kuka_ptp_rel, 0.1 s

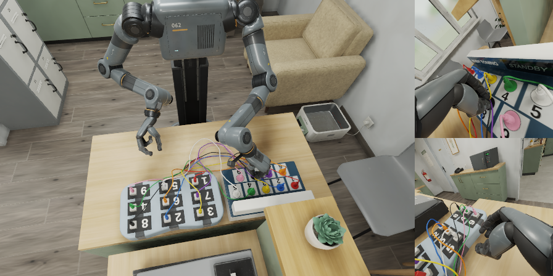R joints -11 40 -35 131 -25 -78 142, 483 -222 143, 69 32 -65, 30 -94 -15, 24, tips 17 27 124, 25 67 124, 6 67 125, -13 40 67. L joints 39 22 -44 81 6 -103 99, 636 174 98, -1 1 -100, -52 -85 0, 1, tips 17 -38 123, 24 -55 125, 6 -57 126, -13 -40 61. Torso joints 768. Base. Camera 967 -109 945, -53 12 -84, 18 98 3

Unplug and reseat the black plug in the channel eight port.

R: GRIP(23.5)
L: PTP_REL {A1 0.08, A2 -0.01, A3 0.13, A4 0.25, A5 0.00, A6 -0.33, A7 -0.11}
L: GRIP(0.0)
